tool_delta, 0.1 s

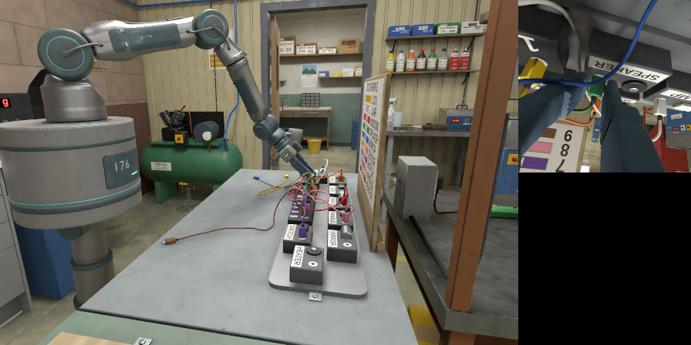R 193 309 1131, 68 72 -10, 21 -7 98, 22. Base. Camera 1237, 0 25 97, 100 2 0

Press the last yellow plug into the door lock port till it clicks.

R499501481500500499500 B500500500
